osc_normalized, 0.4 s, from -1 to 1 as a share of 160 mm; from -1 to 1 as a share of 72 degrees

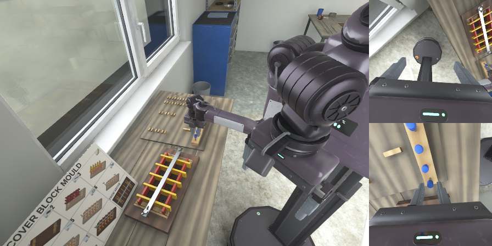R 171 -567 101, 0 0 -100, -49 87 0, 28. L 376 -24 520, 0 0 -100, 0 -100 0, 110. Base. Camera 602 56 854, -38 -64 -66, -84 55 -5

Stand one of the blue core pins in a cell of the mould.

[0.006, -0.004, -0.104, 0.001, 0.001, 0.007, 0.50, 0.000, 0.000, 0.000, 0.000, 0.000, 0.000, -1.00, 0.000, 0.000, 0.000]
